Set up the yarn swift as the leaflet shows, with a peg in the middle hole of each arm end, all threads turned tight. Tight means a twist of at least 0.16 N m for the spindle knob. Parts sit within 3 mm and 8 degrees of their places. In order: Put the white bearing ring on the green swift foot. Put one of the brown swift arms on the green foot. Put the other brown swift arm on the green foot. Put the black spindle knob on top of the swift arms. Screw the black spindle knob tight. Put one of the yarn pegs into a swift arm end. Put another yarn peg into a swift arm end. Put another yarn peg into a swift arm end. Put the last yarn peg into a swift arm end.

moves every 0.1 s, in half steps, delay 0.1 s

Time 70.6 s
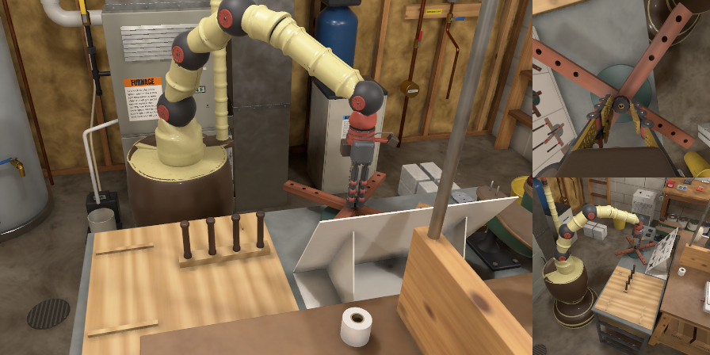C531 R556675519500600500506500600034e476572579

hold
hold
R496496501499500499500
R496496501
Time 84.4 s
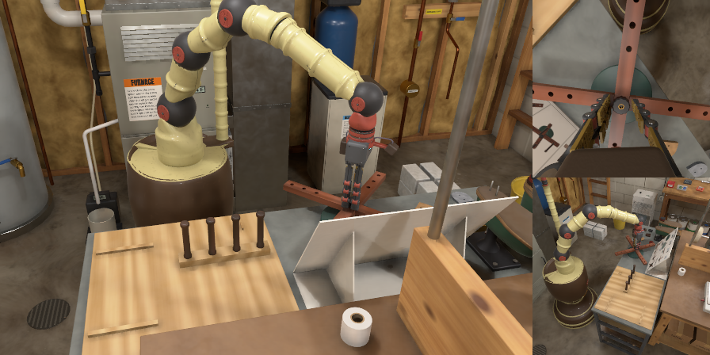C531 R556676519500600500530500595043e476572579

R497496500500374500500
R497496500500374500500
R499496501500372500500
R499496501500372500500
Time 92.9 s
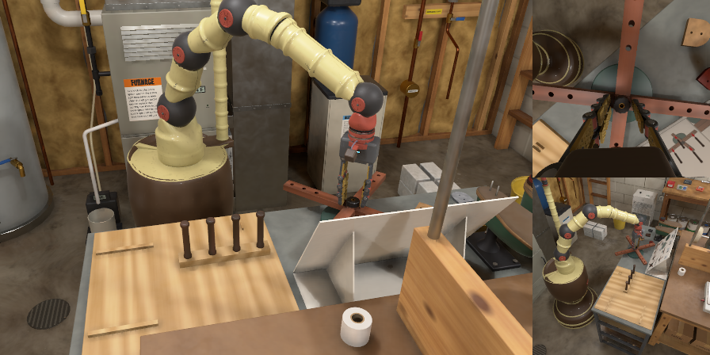C531 R556676519500600500595500468043e476572579

R499496501500608500500
R496496501499616499500
R496496501499618499500
R496496501500618500500
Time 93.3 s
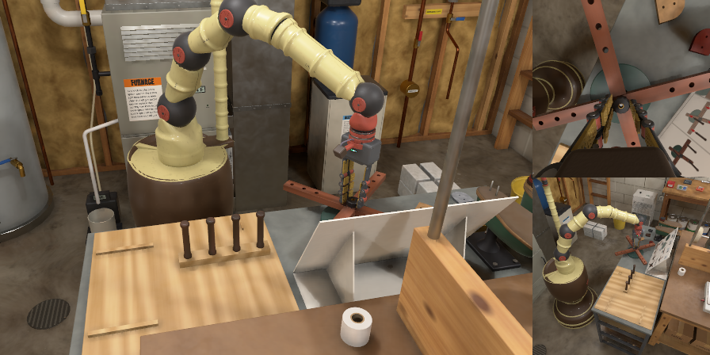C531 R556676519500600500562500422034e476572579

R496496501500618500492
R496496501500616500500
R496496501500616500500
R496496501500618500500
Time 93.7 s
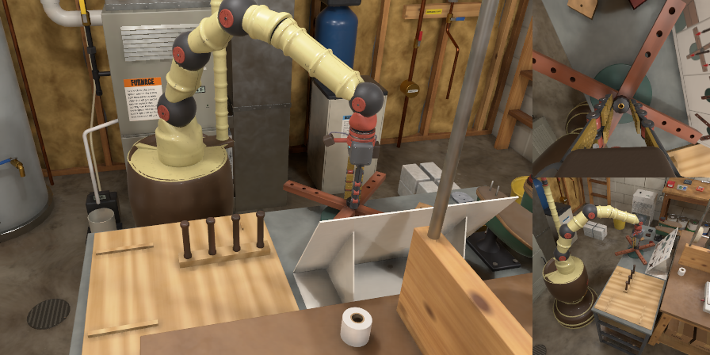C531 R556676519500600500485500401034e476572579

R496496501499618499500
R496496501499618499500
R496496501500618500500
R496496501501618499500
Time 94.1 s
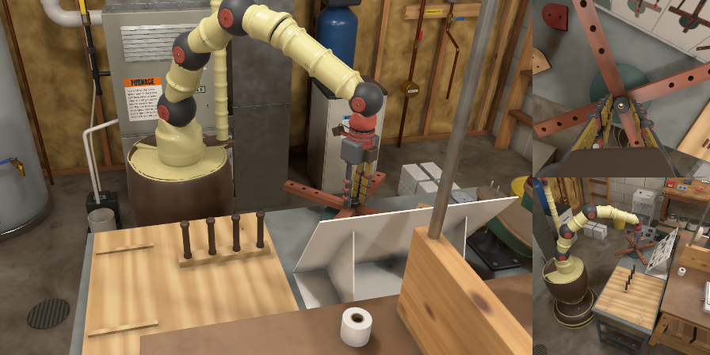C531 R556676519500600499417500445034e476572579

R496496501500616500500
R496496501500616500500
R496496501499618499500
R496496501499614499500
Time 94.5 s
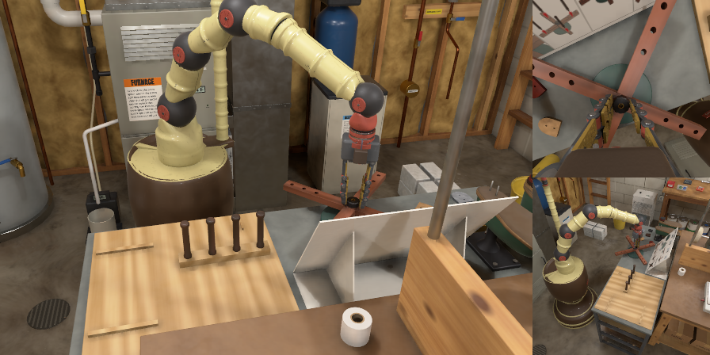C531 R556676519500600500403500523034e476572579

R497496500500472500500
hold
hold
hold
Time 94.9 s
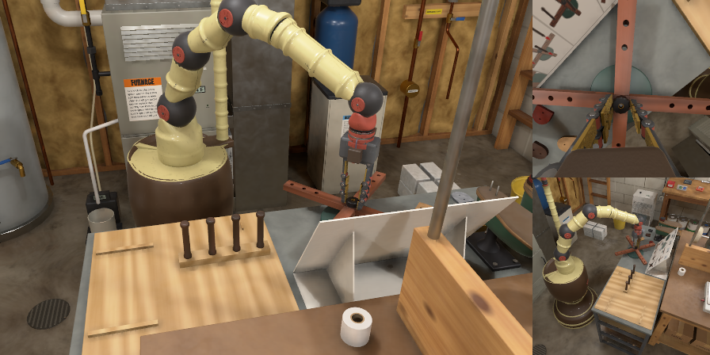C531 R556676519500600499408500538034e476572579

hold
R497496503500530500500
R497496503500562500500
R497496503500572500500
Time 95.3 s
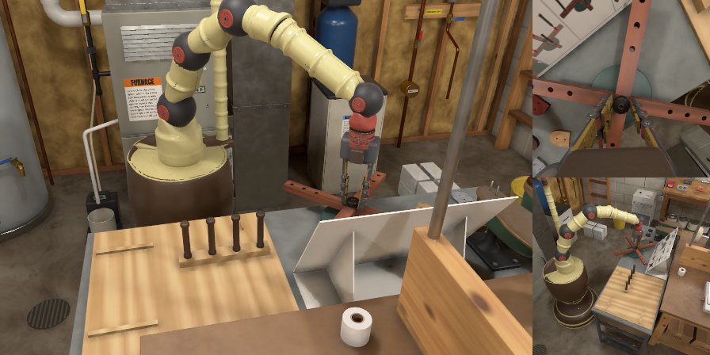C531 R556676519500600499407500538034e476572579

R499496501500562500500
R497496500500538500500
hold
hold
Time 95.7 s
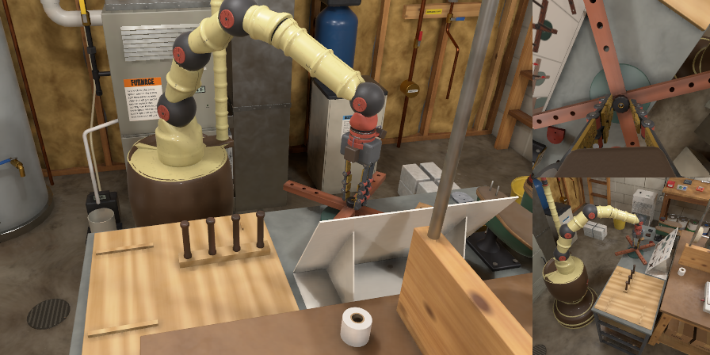C531 R556676520499600500430500571034e476572579

hold
R494496500500502500512
hold
hold
hold
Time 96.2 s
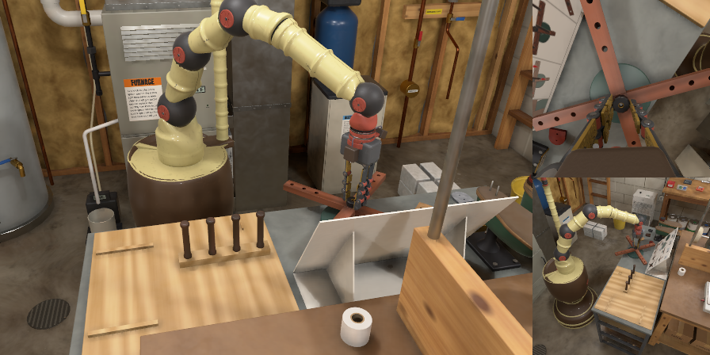C531 R556676520500600500431500572035e476572579

hold
hold
hold
hold
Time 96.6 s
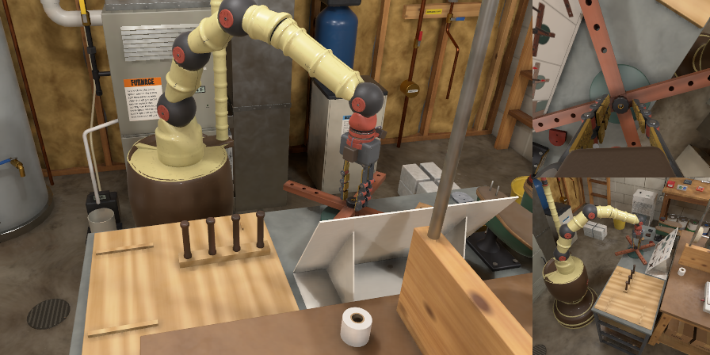C531 R556676520500600500431500573046e476572579

R497480500
R494462500499500499490
R483450497497496500500
R463456494496490504500
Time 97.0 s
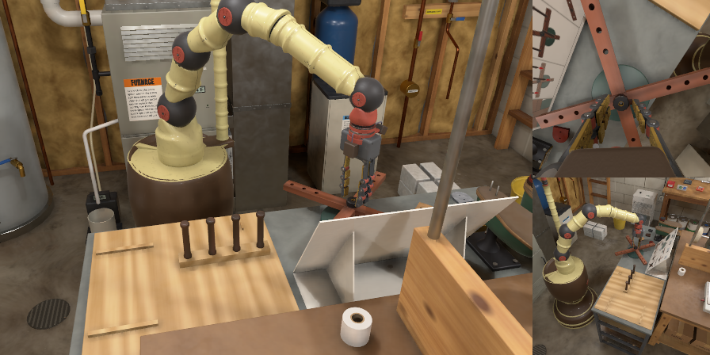C531 R555672519500600499431501573046e475571580

R431470485490478510500
R402484476483466514500
R378498472477454517500
R370506469472448517500
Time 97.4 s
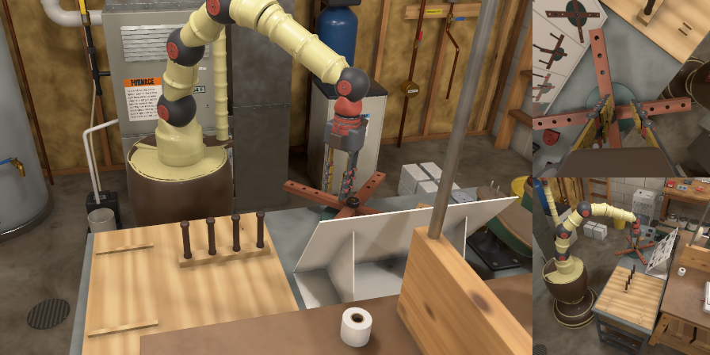C531 R540667516494599490419501559036e468565583

R366516468468444516500
R368518468466444514500
R370520467466446511500
R375522464466448509500
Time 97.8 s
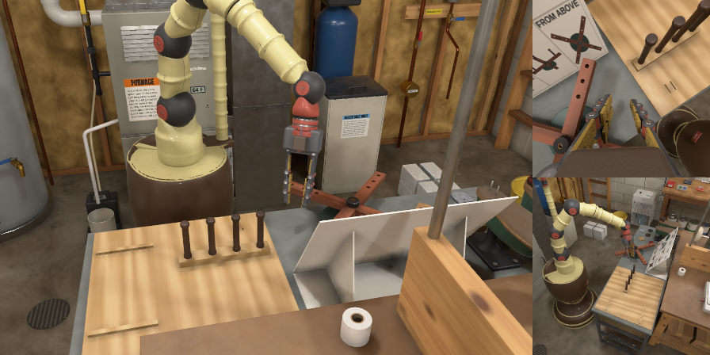C531 R514671509493594466403501524036e452558593

R395524458470456504500
R421522455477466503500
R453518456487478501500
R477512463493488501500
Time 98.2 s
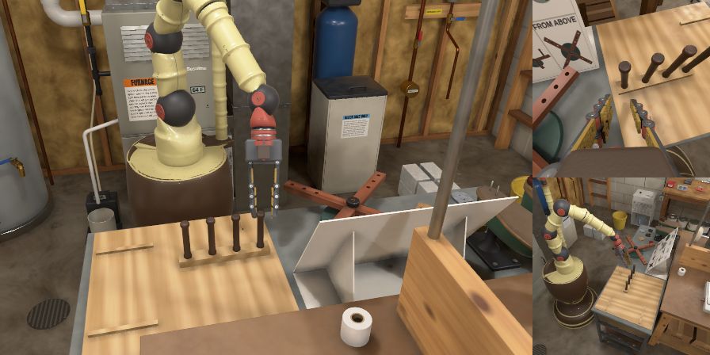C531 R495676500503586449400501496036e438555600

R493504476
hold
hold
R497496503
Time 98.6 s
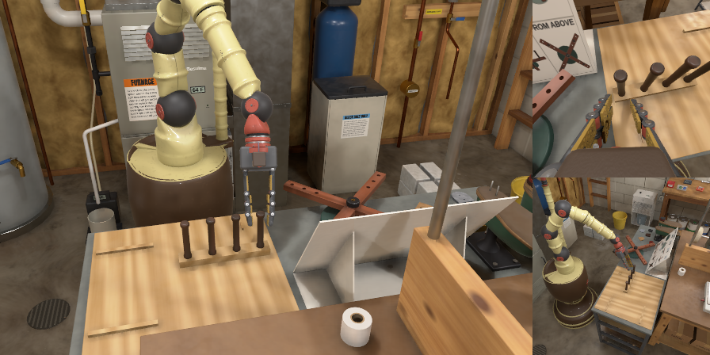C531 R493677496504585447400500493036e438556599

hold
hold
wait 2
R497500489
R498504476
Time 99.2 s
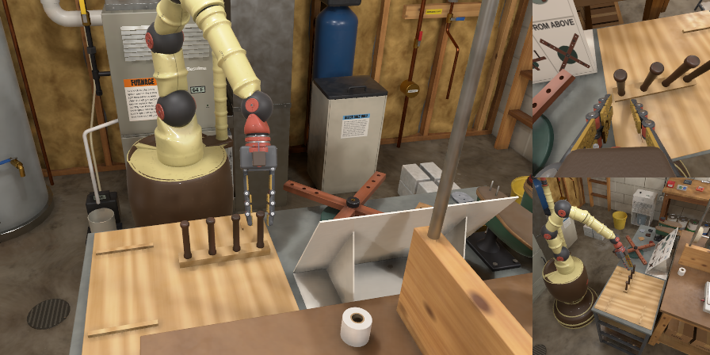C531 R493677496504585447400500493036e438556599

R500508463
R501508459
R500506460
R498502470499500499500
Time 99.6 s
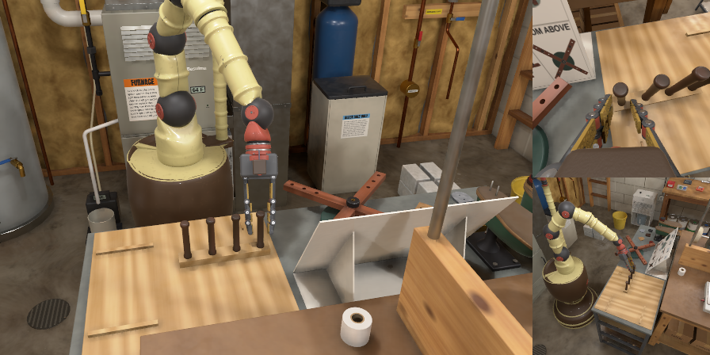C531 R494680489504585448400500493036e441558593

R499500484
hold
hold
R497496500500500500473
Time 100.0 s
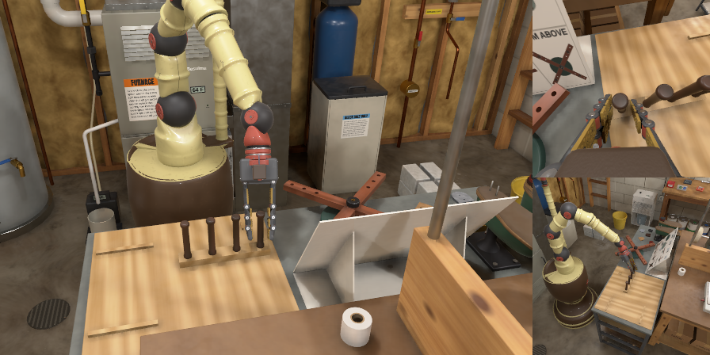C531 R494680486504585447400500493036e442559591

hold
hold
hold
hold
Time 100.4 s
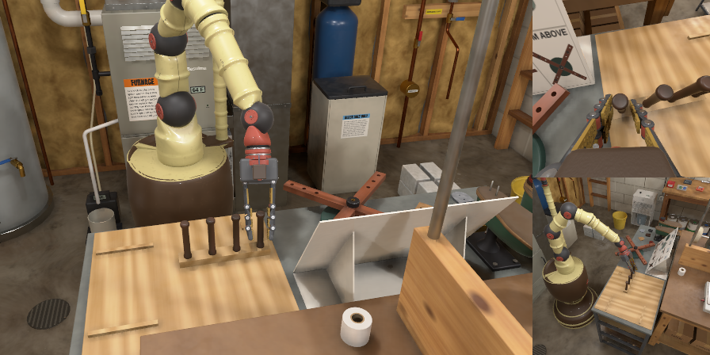C531 R494680486504585447400500493032e442559590

hold
hold
hold
hold
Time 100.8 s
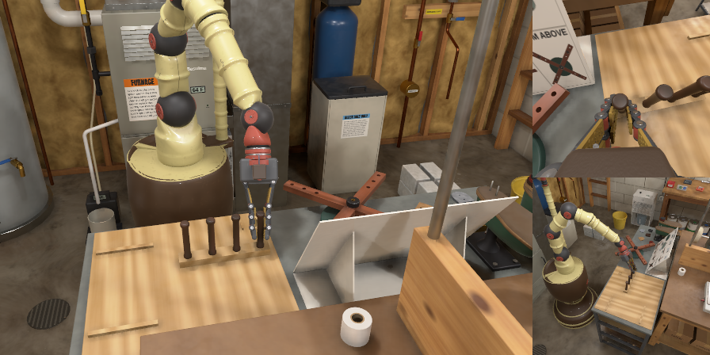C531 R494680486504585447400500493015e442559590

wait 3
R499480501
R500462503
R513446504500496500500
R530444507500490500500
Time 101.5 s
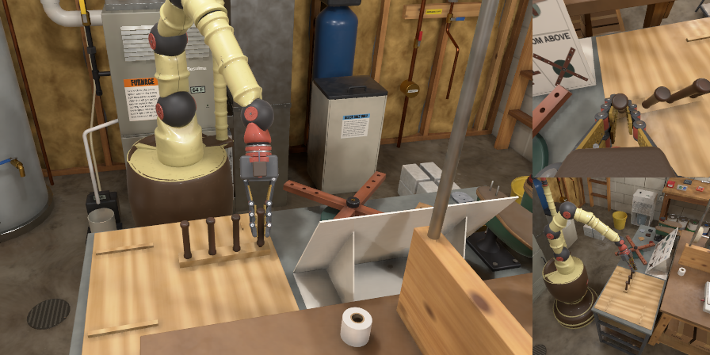C531 R494677486504585447400500493015e441558592

R561446510500482500500
R589454512500474500500
R608462517501468499500
R612468518500464497500
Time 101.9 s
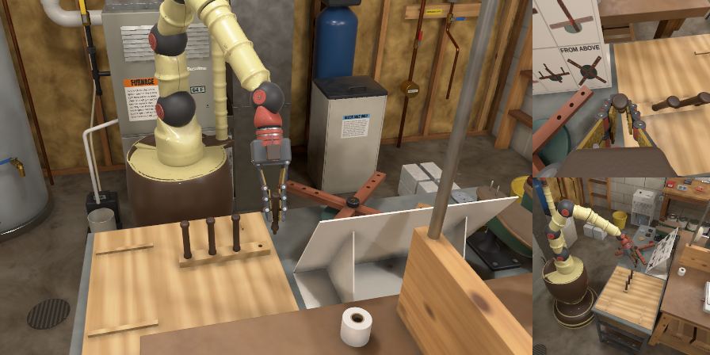C531 R506667488510585448402500481015e442555594

R615470518500462497500
R615472518500460497500
R615474518500458497500
R616478516500458497500
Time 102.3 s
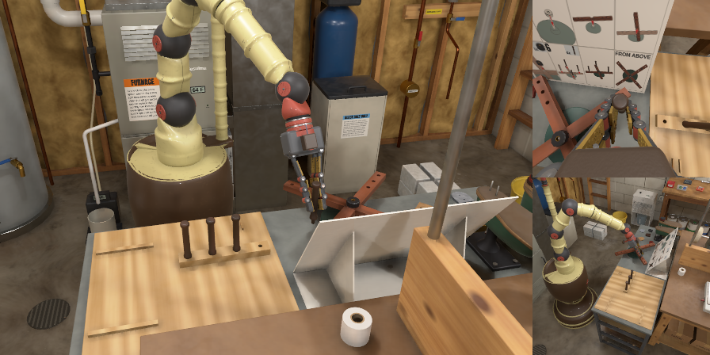C531 R529661491522585452410500457015e448556592

R615480518499458499500
R617482518499458499500
R617484518500458497500
R615486518501460499500
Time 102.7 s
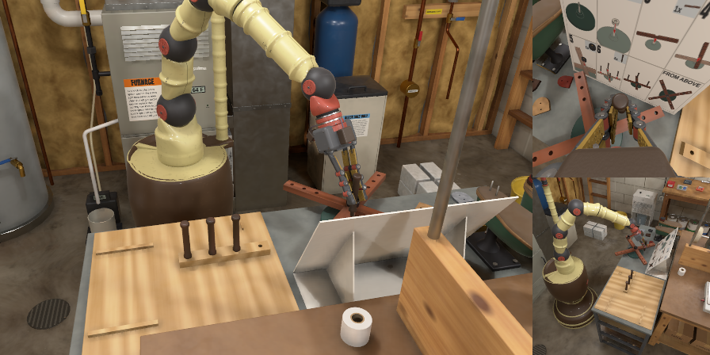C531 R553658495535585460426499433015e457559587

R613494517500462497500
R608502517500466497500
R588522514500472497500
R565534511500478497500
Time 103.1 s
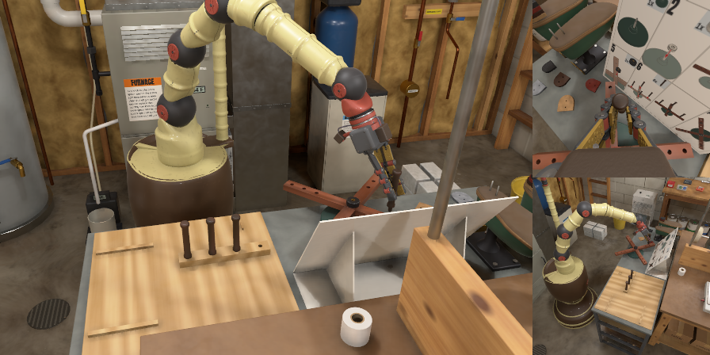C531 R577657498544585471446500416015e469565581

R534540506500486497500
R513534501
R500518500
hold
